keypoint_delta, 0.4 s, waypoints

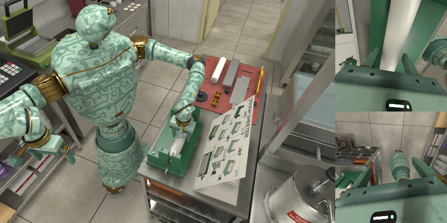R -379 641 340, 0 100 0, -99 0 12, 110. L 79 829 564, 1 100 0, -92 0 38, 62. Base. Camera 1780, 1 75 66, 100 -1 0

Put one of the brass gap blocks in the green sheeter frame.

R500500500 L512417517501500501501501501
